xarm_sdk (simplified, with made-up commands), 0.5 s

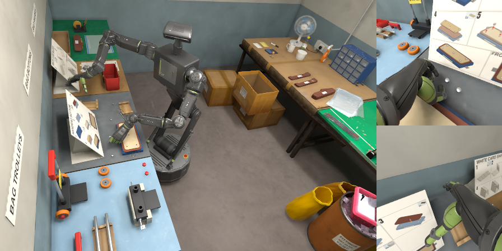R 581 -384 242, 55 18 -82, 30 -95 -1, 96, tips 15 -31 112, 21 125 112, 4 125 113, -12 125 109, -29 121 88. L 580 -19 37, 15 -46 -88, -94 -34 1, 13, tips 18 -27 106, 18 -67 107, 6 -44 74, -10 -40 67, -21 -39 60. Base. Camera 1219 944 1332, -61 -38 -70, -64 76 15
right.set_servo_cartesian([581.1, -384.4, 242.3, -179.5, -35.2, 17.0])
right.set_gripper_position(850)
right.move_thumb(15.1, -31.5, 111.6)
right.move_index(21.0, 124.7, 111.8)
right.move_middle(4.2, 125.3, 112.8)
right.move_ring(-12.3, 125.1, 109.0)
right.move_little(-29.3, 120.9, 88.4)
left.set_servo_cartesian([580.5, -19.4, 37.4, 179.3, -28.9, -69.8])
left.set_gripper_position(116)
left.move_thumb(17.5, -27.2, 106.2)
left.move_index(17.6, -66.8, 107.4)
left.move_middle(6.1, -43.7, 74.4)
left.move_ring(-9.9, -40.0, 66.6)
left.move_little(-20.9, -39.1, 59.7)
base.move(0.0, 0.0, 0.0)

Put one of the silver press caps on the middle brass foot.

right.set_servo_cartesian([580.9, -384.4, 242.4, -179.5, -35.2, 17.1])
right.move_thumb(14.5, -32.1, 111.5)
right.move_index(21.1, 124.9, 111.7)
right.move_middle(4.3, 125.8, 112.0)
right.move_ring(-12.2, 125.2, 109.2)
right.move_little(-29.0, 121.2, 88.2)
left.set_servo_cartesian([594.3, -35.8, 12.7, 179.3, -28.9, -69.9])
left.set_gripper_position(117)
left.move_thumb(17.8, -26.9, 106.0)
left.move_index(17.6, -66.8, 107.2)
left.move_middle(6.0, -43.7, 74.6)
left.move_ring(-9.9, -40.0, 65.6)
left.move_little(-20.4, -39.1, 59.3)
base.move(0.1, 0.0, 0.0)
